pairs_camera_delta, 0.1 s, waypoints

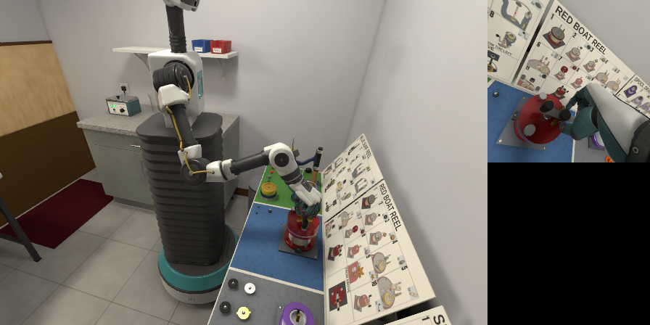R 210 173 782, -3 87 50, 89 26 -39, 16, tips 13 25 125, 16 68 125, 7 44 65, -10 41 58, -22 41 52. Base. Camera 712, 2 -86 -51

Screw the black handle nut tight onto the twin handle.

position x=+0 y=-1 z=+1 rotation rx=+1.5 ry=-32.3 rz=-19.0 grip=-1 thumb thumb_x=+1 thumb_y=+0 thumb_z=+0 index index_x=-1 index_y=+0 index_z=+0 middle middle_x=-1 middle_y=+0 middle_z=+9 ring ring_x=+0 ring_y=-1 ring_z=+6 little little_x=+1 little_y=-1 little_z=+5 | base forward=+0 left=+0 turn_left=+0.0
